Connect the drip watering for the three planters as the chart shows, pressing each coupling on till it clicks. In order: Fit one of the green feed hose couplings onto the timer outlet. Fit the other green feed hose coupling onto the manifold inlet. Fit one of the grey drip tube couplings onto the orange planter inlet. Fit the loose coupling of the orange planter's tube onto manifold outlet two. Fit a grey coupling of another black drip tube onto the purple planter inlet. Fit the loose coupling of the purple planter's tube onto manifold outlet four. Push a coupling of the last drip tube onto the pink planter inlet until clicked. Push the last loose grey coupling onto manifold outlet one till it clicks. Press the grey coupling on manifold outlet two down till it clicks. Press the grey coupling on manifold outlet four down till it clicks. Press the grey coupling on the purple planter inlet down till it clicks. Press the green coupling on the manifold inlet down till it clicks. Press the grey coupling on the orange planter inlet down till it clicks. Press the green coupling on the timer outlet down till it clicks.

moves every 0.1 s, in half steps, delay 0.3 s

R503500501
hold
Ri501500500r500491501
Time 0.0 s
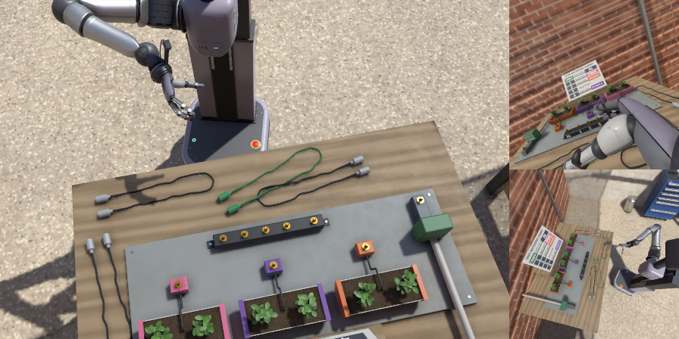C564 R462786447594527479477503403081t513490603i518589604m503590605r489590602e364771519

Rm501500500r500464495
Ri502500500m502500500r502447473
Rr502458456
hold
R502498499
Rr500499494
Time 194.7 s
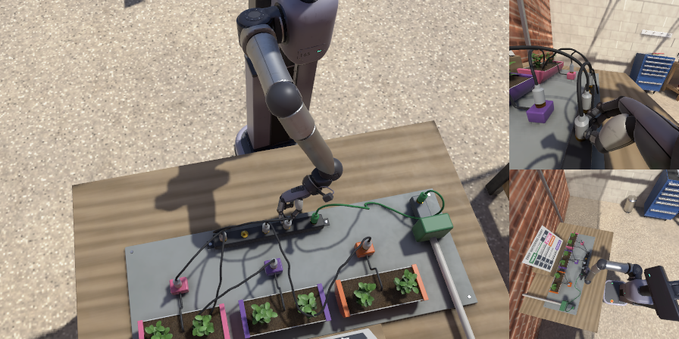C564 R528842378486574434401494515002t510532602i524553606m506540601r491536547e522752424

R501496497468498499500t503484502i498509500m501520504r500499504
R502498495459498499500t503484502i496506500m499523505r500500505
R500500494457498499500t502492501r501499505
R500500496454498498500t501499501i497500500m498504502r501499504
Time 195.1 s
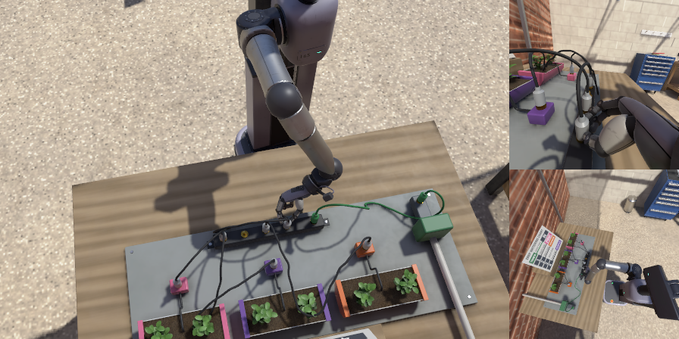C564 R528841378486572432401495515012t510527602i525558605m507545600r491536547e522751424

R501498497463498499500m499498501r500499503
Ri499500500r500499502
hold
R500498500496500500500t500501500i500499500m500498500r500500501
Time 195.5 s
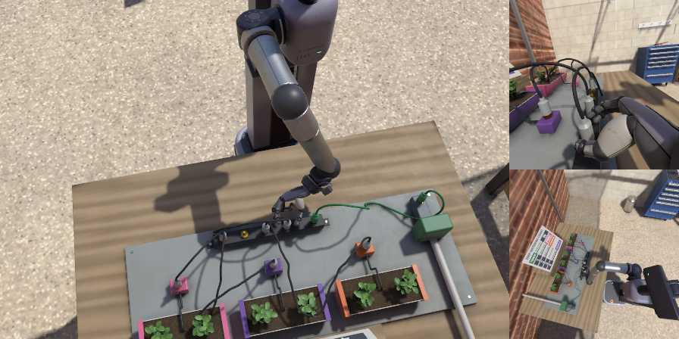C564 R528841376487556418401498515039t513514604i521564605m506567605r492534553e526754424

Rt500505500i500495500m500494500
hold
Rt500505500i500495500m500494500
Rt500504500i500495500m500494500
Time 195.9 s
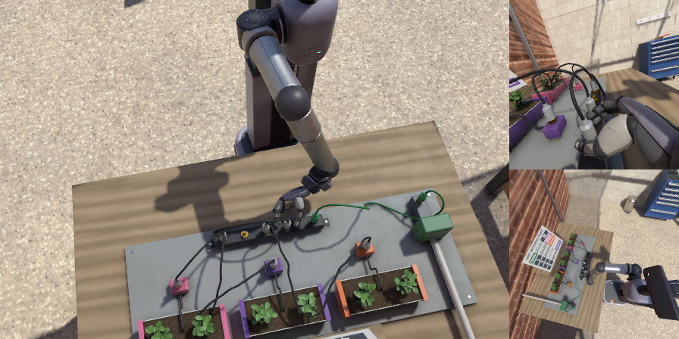C564 R528840376487547413401500514036t513515605i520563605m505563606r492533555e528756425

Rt500504500i500495500m500494500
Rt500504500i500495500m500499499
Rt499504500i500495500
Rt499500500i500499500m500497499
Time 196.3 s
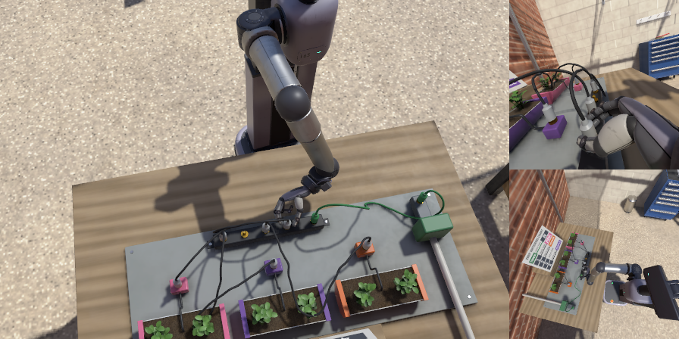C564 R528840375487547413401500514023t513521605i520557605m505556606r492534555e528756425

Rt501513496i499493497m500490497r500500499
Rt503525490i498487495m499485494r500500497
Rt504531485i497483493m499483492
hold
Rt504530486m499482492r500500498
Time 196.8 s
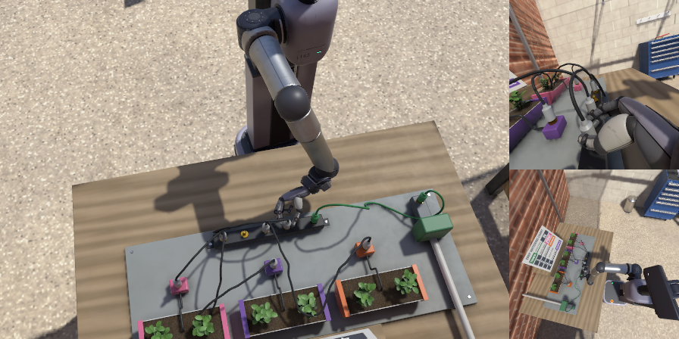C564 R527840376487547413401500514018t513524605i520554606m506554605r492534555e528756425

Ri498483494r500500498
Rr500500498
hold
Rr500500498
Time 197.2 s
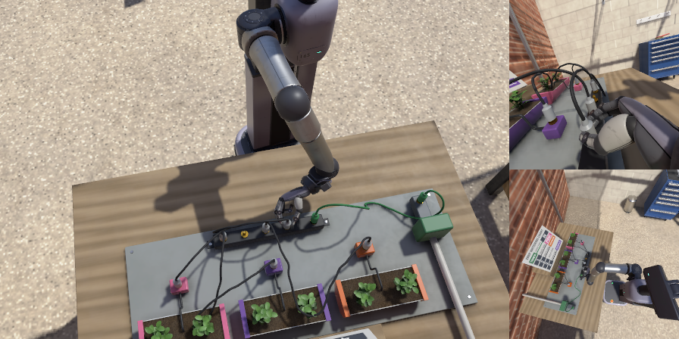C564 R528840375487547413401500514015t513526604i519553605m507554605r492534552e528756425

hold
hold
R503496501m495482491r500501498
R503492501
R503490501
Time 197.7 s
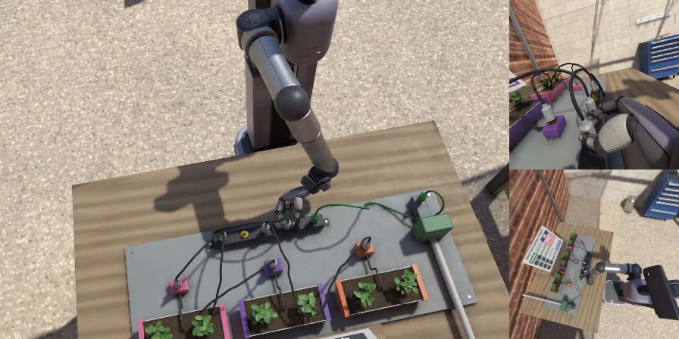C564 R527840376487547413401500515015t513525604i520553605m509553605r492534549e528756425

R501490504
R501490504t506530485m501483491r500501499
hold
hold
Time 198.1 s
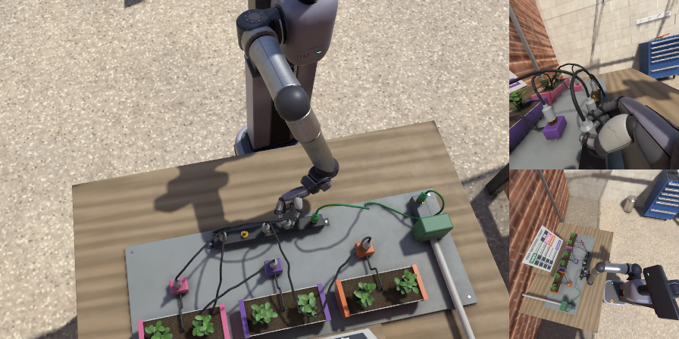C564 R527840375487547413401500514015t512525604i520553605m504554606r492535547e528756425

hold
hold
R503496503
R503500503t505525490i498488495m497486494
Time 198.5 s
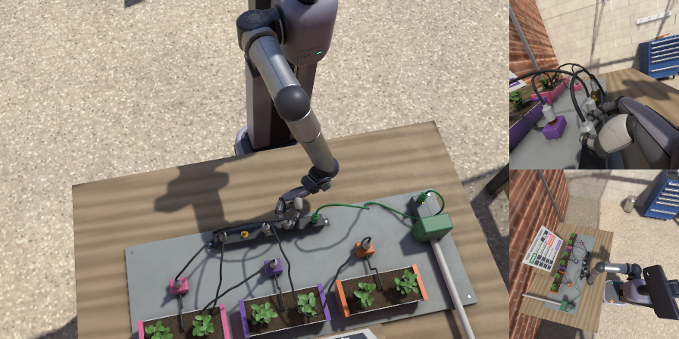C564 R527840375487547413401500514015t512525604i520552605m508553605r492536547e528756425

R501502504t502509498i499496499m498495499
Rt500499500i500501500m500501500
Rt500498500i500502500m501502500
Rt500497500i500503500m501503500
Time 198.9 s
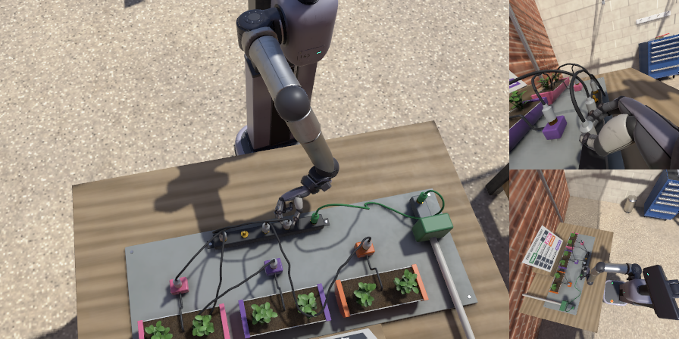C564 R528840375487547413401500515015t512525604i520552605m508553605r492536547e528756425

Rt500496500i500504500m501504500
Rt501492500i500509500m499509499r500499504
Rm498507499r500498505
Rt501496500r500498506
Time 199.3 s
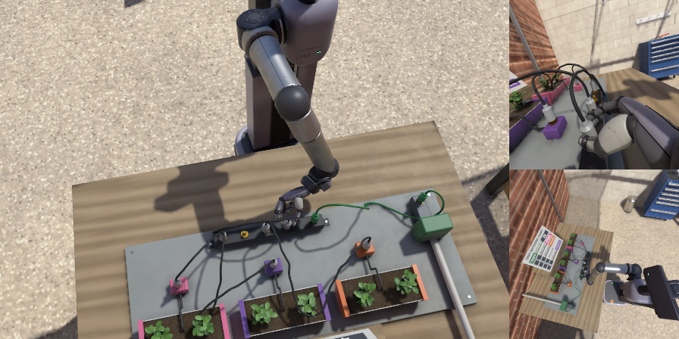C564 R528840375487547412401500514022t511522604i520555605m508556606r492536547e528756425

Rm498501500r500499505
hold
Rr500500502
hold
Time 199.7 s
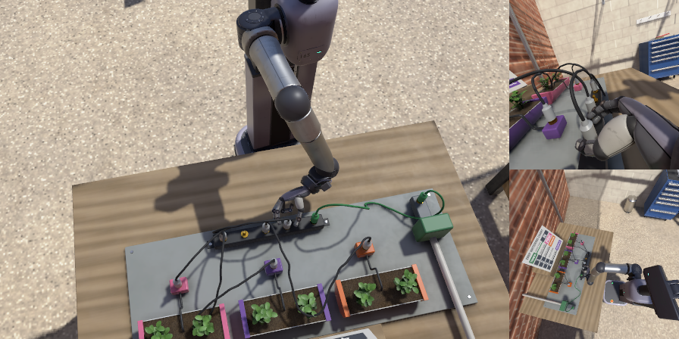C564 R528840376487547413401500514036t512515604i520563605m507564605r492534552e528756425

hold
R502496512
R505492524
R505486541498496501500
R501484553498494501500
R486482552498486501500
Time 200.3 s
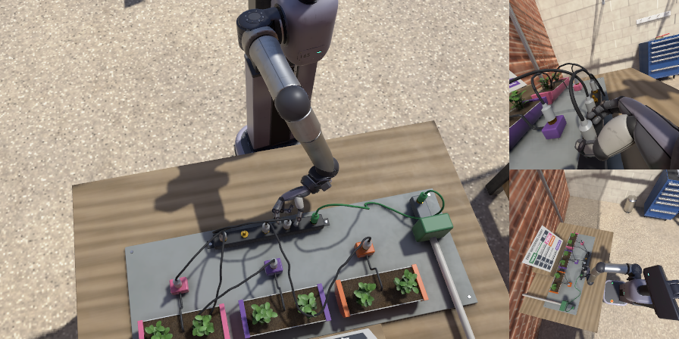C564 R528840376487547413401500514037t512515604i520564605m506564605r492533555e528756425

R463484544498480501500
R434486523498470501500
R412490504498464501500
R408496488500462500500
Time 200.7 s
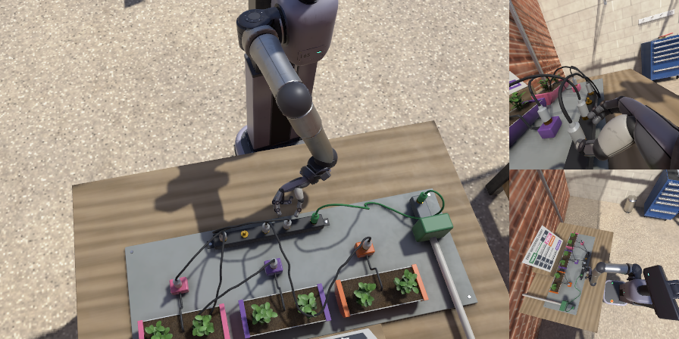C564 R527838383491546412401500510037t512515604i520564605m506564605r492533555e528753425

R417500478500466500500
R441504469500474500500
R465508460500480500500
R487510454
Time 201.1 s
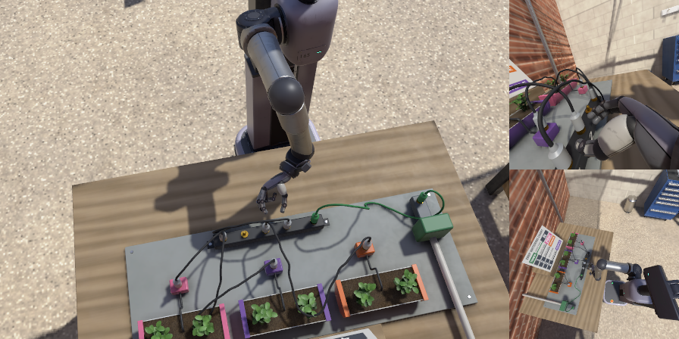C564 R516837383507545411400500492037t512515604i520564605m506564605r492533555e523748425

R501510452500492500500
R506508459
R506506470
R504504483
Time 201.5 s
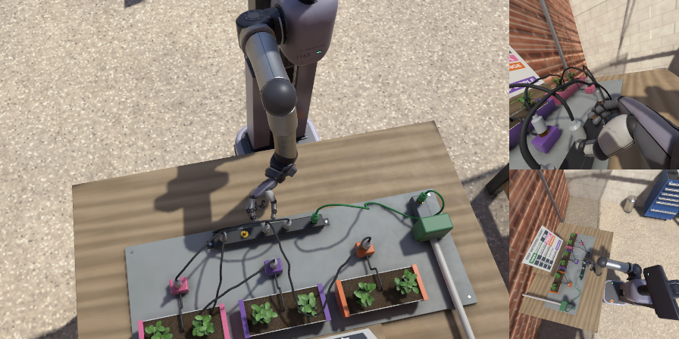C564 R510838377516545412402500482037t512515604i520564605m506564605r492533555e519748424

hold
hold
hold
hold
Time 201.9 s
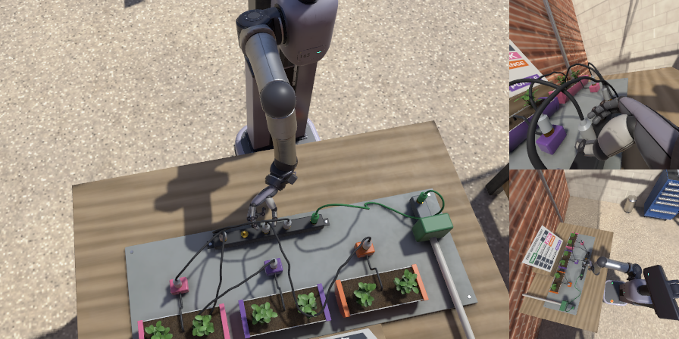C564 R511840373517545413402500481037t512515604i520564605m506564605r492533555e518750423

Rt500505500i500494500m500495500
hold
Ri500494500m500495500
Rt500504500i500494500m500495500
Ri500494500m500495500
Rt500504500i500494500m500495500
